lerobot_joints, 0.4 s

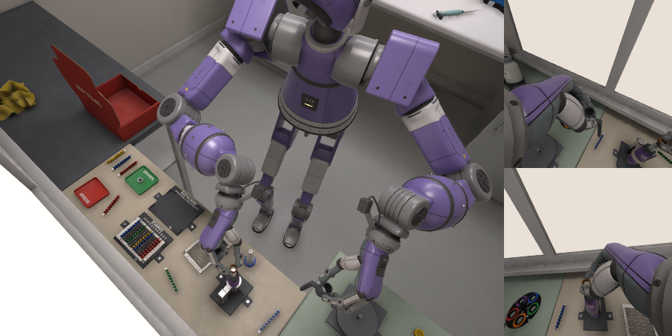R joints 73 25 -62 106 17 -74 109, 576 21 1018, 31 59 -75, 89 -46 0, 6, tips 15 32 124, 16 61 125, 7 44 65, -10 41 58. L joints 50 55 -21 122 41 -70 87, 540 224 1078, 36 -55 -75, -84 -54 0, 21, tips 15 -29 125, 21 -65 125, 4 -65 125, -12 -60 122. Torso joints 478. Base. Camera 751 128 1737, -51 -22 -83, -45 89 4
{"right_j1.pos": 73.0, "right_j2.pos": 25.4, "right_j3.pos": -61.6, "right_j4.pos": 106.5, "right_j5.pos": 17.4, "right_j6.pos": -74.5, "right_j7.pos": 109.0, "right_grip.pos": 6, "right_thumb_x.pos": 14.7, "right_thumb_y.pos": 31.7, "right_thumb_z.pos": 124.3, "right_index_x.pos": 15.9, "right_index_y.pos": 60.6, "right_index_z.pos": 124.8, "right_middle_x.pos": 6.7, "right_middle_y.pos": 44.0, "right_middle_z.pos": 64.9, "right_ring_x.pos": -10.0, "right_ring_y.pos": 41.0, "right_ring_z.pos": 58.2, "left_j1.pos": 49.5, "left_j2.pos": 55.0, "left_j3.pos": -20.8, "left_j4.pos": 121.8, "left_j5.pos": 41.2, "left_j6.pos": -70.4, "left_j7.pos": 87.4, "left_grip.pos": 21, "left_thumb_x.pos": 15.4, "left_thumb_y.pos": -29.1, "left_thumb_z.pos": 124.5, "left_index_x.pos": 21.0, "left_index_y.pos": -64.7, "left_index_z.pos": 125.0, "left_middle_x.pos": 4.2, "left_middle_y.pos": -64.7, "left_middle_z.pos": 125.4, "left_ring_x.pos": -12.3, "left_ring_y.pos": -59.8, "left_ring_z.pos": 121.8, "t1.pos": 477.7, "forward.pos": 0.0, "left.pos": 0.0, "turn_left.pos": 0.0}

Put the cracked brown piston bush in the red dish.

{"right_j1.pos": 71.6, "right_j2.pos": 30.7, "right_j3.pos": -59.3, "right_j4.pos": 110.1, "right_j5.pos": 19.9, "right_j6.pos": -73.4, "right_j7.pos": 107.5, "right_grip.pos": 0, "right_thumb_x.pos": 16.0, "right_thumb_y.pos": 37.4, "right_thumb_z.pos": 122.4, "right_index_x.pos": 16.4, "right_index_y.pos": 54.4, "right_index_z.pos": 122.8, "right_middle_x.pos": 6.7, "right_middle_y.pos": 45.0, "right_middle_z.pos": 64.3, "right_ring_x.pos": -9.9, "right_ring_y.pos": 41.0, "right_ring_z.pos": 58.2, "left_j1.pos": 49.6, "left_j2.pos": 55.0, "left_j3.pos": -20.9, "left_j4.pos": 121.9, "left_j5.pos": 41.1, "left_j6.pos": -70.5, "left_j7.pos": 87.4, "left_grip.pos": 6, "left_thumb_x.pos": 16.7, "left_thumb_y.pos": -38.0, "left_thumb_z.pos": 122.5, "left_index_x.pos": 20.4, "left_index_y.pos": -58.6, "left_index_z.pos": 123.3, "left_middle_x.pos": 4.4, "left_middle_y.pos": -63.2, "left_middle_z.pos": 125.0, "left_ring_x.pos": -12.3, "left_ring_y.pos": -59.8, "left_ring_z.pos": 121.7, "t1.pos": 477.8, "forward.pos": 0.0, "left.pos": 0.0, "turn_left.pos": 0.0}
